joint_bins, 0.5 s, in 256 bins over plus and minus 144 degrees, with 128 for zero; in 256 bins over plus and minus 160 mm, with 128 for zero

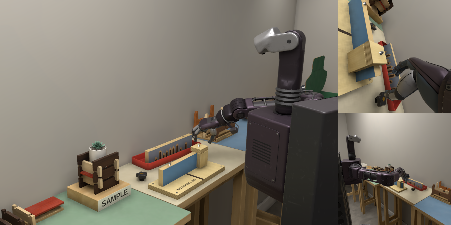R joints 87 54 -93 112 55 -40 13, 553 -114 100, 41 -6 -91, 55 81 19, 45, tips 13 10 105, 20 68 106, 6 69 105, -8 34 56, -18 33 50. Torso joints 624. Base. Camera -636 802 641, 81 -51 -28, -53 -85 1

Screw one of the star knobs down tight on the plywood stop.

126 124 130 121 129 122 140 145 128 128 128 128 128 128 128 128 128 128 128 128 128 128 128 128 128 128 128
